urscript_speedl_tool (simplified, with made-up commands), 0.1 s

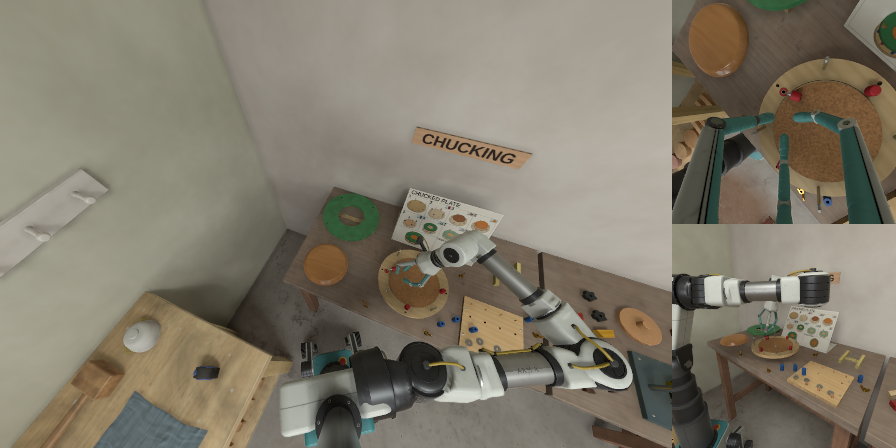R 263 871 306, -31 95 9, 94 32 -13, 33, tips 0 -23 199, 20 12 200, -19 12 200. Base. Head -10 58. Camera 1006, 0 85 53, 100 1 0

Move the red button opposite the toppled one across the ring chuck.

speedl(in_tool([-0.049, 0.260, -0.049, -0.47, -0.15, -0.32]), a=5)
rq_move(203)
set_thumb([0.000, 0.000, 0.000])
set_index([0.000, 0.000, 0.000])
set_middle([0.000, 0.000, 0.000])
set_base([0.000, 0.000, 0.00])
set_head([0.00, 0.00])
